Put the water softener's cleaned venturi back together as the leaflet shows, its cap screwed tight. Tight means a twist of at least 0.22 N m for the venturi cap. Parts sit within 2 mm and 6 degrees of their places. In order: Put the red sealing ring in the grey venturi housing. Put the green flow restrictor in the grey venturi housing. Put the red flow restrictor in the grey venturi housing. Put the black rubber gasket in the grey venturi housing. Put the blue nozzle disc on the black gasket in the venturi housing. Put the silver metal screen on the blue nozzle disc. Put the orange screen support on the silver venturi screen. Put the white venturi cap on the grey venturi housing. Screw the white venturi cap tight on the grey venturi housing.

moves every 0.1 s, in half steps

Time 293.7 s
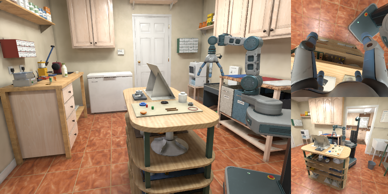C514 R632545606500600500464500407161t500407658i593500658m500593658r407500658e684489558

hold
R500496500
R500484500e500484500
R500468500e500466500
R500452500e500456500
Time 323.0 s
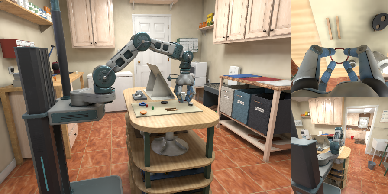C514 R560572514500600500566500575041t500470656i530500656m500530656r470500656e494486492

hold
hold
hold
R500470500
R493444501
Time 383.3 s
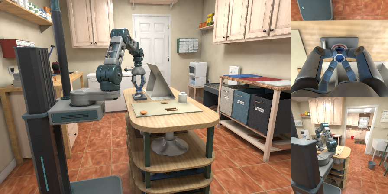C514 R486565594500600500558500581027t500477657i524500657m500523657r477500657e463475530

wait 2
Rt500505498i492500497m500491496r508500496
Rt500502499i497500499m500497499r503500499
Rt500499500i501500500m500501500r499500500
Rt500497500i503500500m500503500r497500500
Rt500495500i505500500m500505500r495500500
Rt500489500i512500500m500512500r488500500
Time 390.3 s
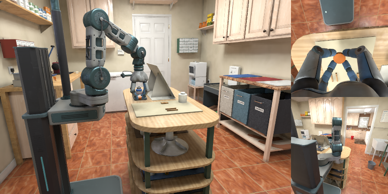C514 R489565515501600500564500577034t500474657i526500657m500526657r474500656e444462472

R468484630
R474484630501496501500
R481484632501496501500
R489484633501496501500
R498484633
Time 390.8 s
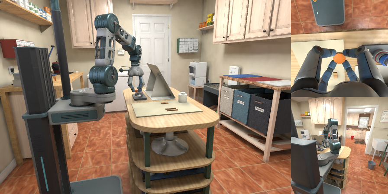C514 R483560549500600499561500579034t500474657i526500657m500526657r474500656e453464492

R502484632500496500500
R508484632501496499500e529528602
R512484631501496499500
R513486623
R512492610503498500500
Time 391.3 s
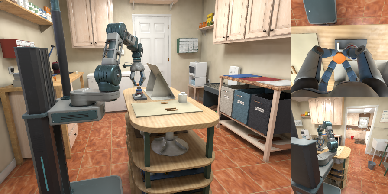C514 R484556580500600499559501581034t500474657i526500657m500526657r474500656e460471519

R507510577503498500500
R505524541501498499500
R502522514
R501510504
hold
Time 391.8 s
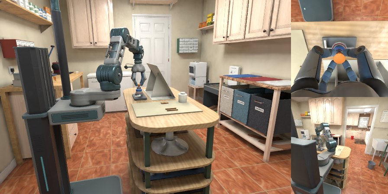C514 R486560594500600499558501581033t500474657i526500657m500526657r474500656e462474529

hold
R500508497
R500514497
R500516497
R500514500t500506498i490499496
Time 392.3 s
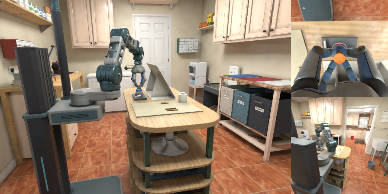C514 R486562594500600500558500581033t500474657i526500657m500526657r474500656e463475530

R500510500
R500506500
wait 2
Rt500504498i493499497m500492497r507499497
Rt500502499i498500499m500497499r502500499
Rt500499500i501500500m500501500r499500500
Rt500497500i503500500m500503500r497500500
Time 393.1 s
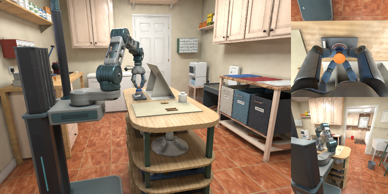C514 R486563594500600500558500581036t500472657i527500657m500527657r472500657e463475530

Rt500495500i505500500m500505500r495500500
Rt500483500i518500500m500519500r482500500
Rt500480501i520500501m500521500r481500501
Rm500516500
Rt500494500m500507500r493500500
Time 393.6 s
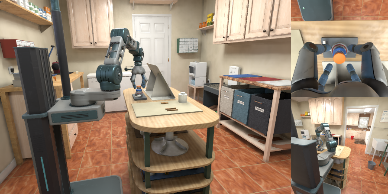C514 R486563594500600500558500581078t500451658i547500657m500548657r453500658e463475530

hold
R500494500r498500500
R500468500i501500500
R499446490500498500500
R495452440500492500500
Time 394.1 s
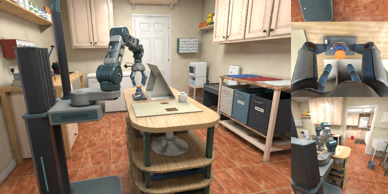C514 R486556592500600500557500582079t500451657i549500657m500549657r451500657e462473528

R491474385500486500500
R490490356500482500500
R490498359500480500500
R490502365499480501500
R491502363499480501500
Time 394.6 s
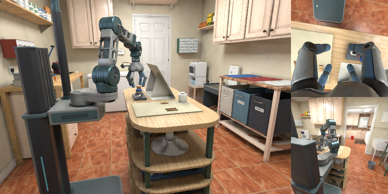C514 R483554557501600501543499590079t500451657i549500657m500549657r451500657e455465498

R500502361499480501500
R515502366499478501500
R551502385499474501500
R585504412499470501500
R614504457497470500500
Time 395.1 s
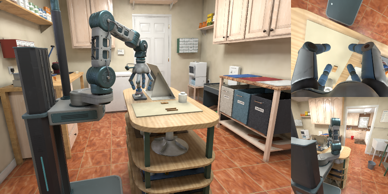C514 R495555528500600501521499598079t500451657i549500657m500549657r451500657e448463479

R630504499497474500500
R634504531497478500500e592532565
R632506546499480499500
R630506550500482497500
R631504555500482497500
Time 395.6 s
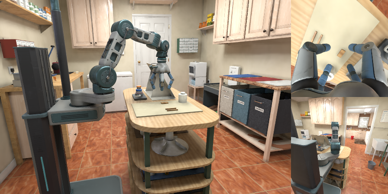C514 R529556536499600500501500600079t500451657i549500657m500549657r451500657e471471494

R633504556500482497500
R630504553500482497500
R624506553500482497500
R616508549500484497500
R586522539500488497500
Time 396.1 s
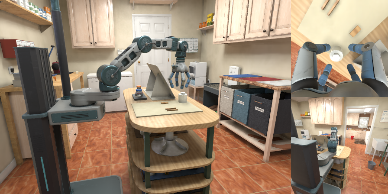C514 R558556548499600499487500599079t500451657i549500657m500549657r451500657e496489514

R552534526502492496500
R525528513
R510514505
hold
hold
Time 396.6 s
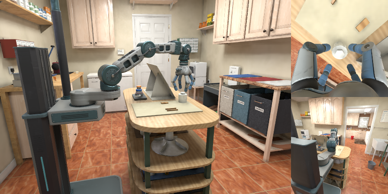C514 R565562551500600500483500599079t500451657i549500657m500549657r451500657e501495518

hold
R500526503
R500554503
R499568501
R500566500e506524495
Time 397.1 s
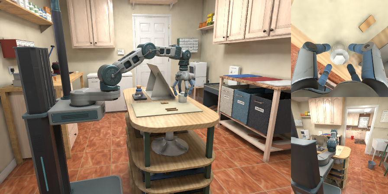C514 R565572551500600500483500599079t500451657i549500657m500549657r451500657e501497518

R500550500
R500534500
R500516500
R500506500500500500500
R500500500
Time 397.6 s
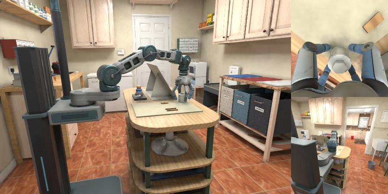C514 R565579551500600500483500599079t500451657i549500657m500549657r451500657e502501518

hold
hold
hold
Rt500506500i494500500m500494500r506500500
Rt500512500i488500500m500488500r512500500
Rt500512500i488500500m500488500r512500500
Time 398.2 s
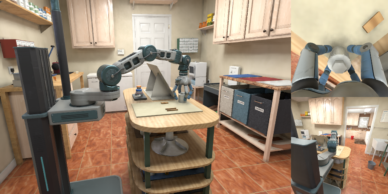C514 R565579551500600500483500599063t500460657i542500658m500541658r458500658e502501518

Rt500512500i488500500m500488500r512500500
Rt500503500i495500499m500495499r505500499
Rt500513495i479500492m500478492r521500492
Rt500525488i462500480m500461480r538500480
Rt500531484i455500473m500454472r546500473
R500498500r545500473
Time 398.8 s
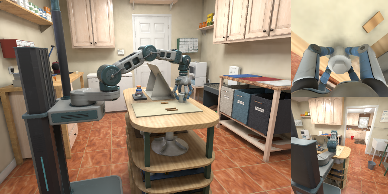C514 R565579551500600500483500599052t500465656i535500657m500536657r464500657e502501518

R500492500t500529485
R500482500
R500466500
R499454499
R499454499
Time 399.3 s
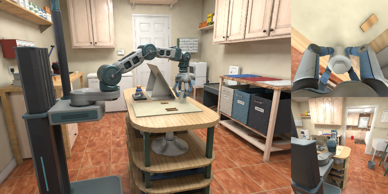C514 R565572551500600500483500599052t500465656i535500657m500536657r464500657e502498518

R500462500
R500480500
hold
hold
R479484492500494500500
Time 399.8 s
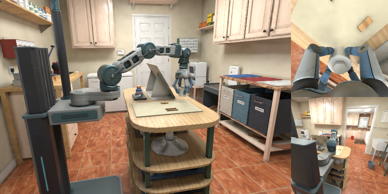C514 R565568551500600500483500599052t500465656i535500657m500536657r464500657e501497518

R454470482500488500500
R420468467500478500500
R391478455499470501500
R375484450500464503500
R373482450501464501500
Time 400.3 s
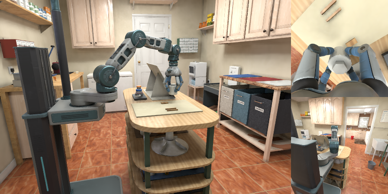C514 R544562543501600500463501593052t500465656i535500657m500536657r464500657e484480505

R373484450500464503500e405444426
R373484450500464503500e408458427
R372484453500464503500e408460429
R371484454500462503500
R370484468500458503500
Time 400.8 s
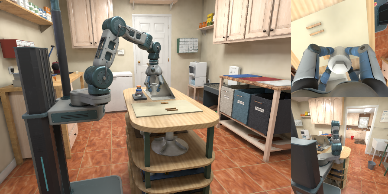C514 R510558530501600500435500576052t500465656i535500657m500536657r464500657e459467485

R370482489500452503500
R385480533497446503500
R406480575497442503500
R442484610498444504500
R474486627500450503500
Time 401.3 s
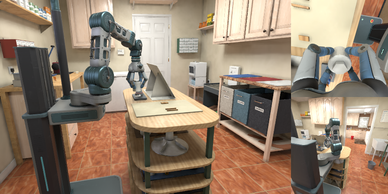C514 R484553541501600500407501538052t500465656i535500657m500536657r464500657e449463483

R495490636500458503500t500528487m500454472
R506490639501464501500
R510490638500464500500
R509492634501464499500
R508494627501468499500e525536603
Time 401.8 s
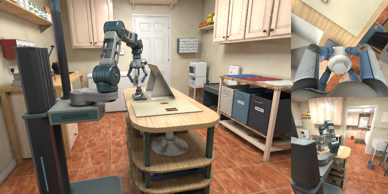C514 R485550576500600499400500503052t500465656i535500657m500536657r464500657e459469511

R508496611501472499500
R507512577501480499500
R504528544503490500500
R502524517503496500500
R501510504
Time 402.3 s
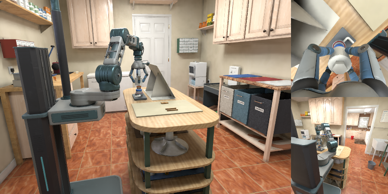C514 R486554594499600499401499488052t500465656i535500657m500536657r464500657e463476527

R500502500
hold
hold
R500510500
R500522500
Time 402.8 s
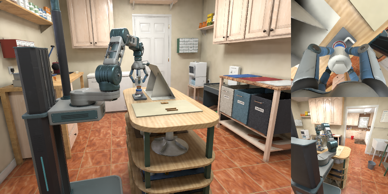C514 R486555594500600500401500487052t500465656i535500657m500536657r464500657e463476527

R500530500
R499530499
R499530499
R500528500
R501526499
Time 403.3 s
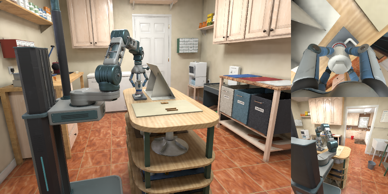C514 R486563594500600500401500487052t500465656i535500657m500536657r464500657e463477529

R500522500
R500516500
R500512500
hold
hold
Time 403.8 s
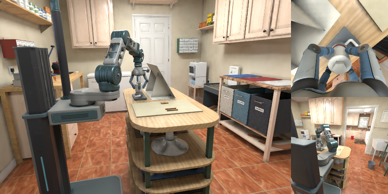C514 R486566594500600500401500487052t500465656i535500657m500536657r464500657e463478530

R500506500
R499506499
hold
R500506497
Ri456501474m500454471r544501473
R502506496i456501474r544501473
R503506497i456501474r544501473
Ri456501474r544501473
R503506500i456501474r544501473
Ri456501474r544501473
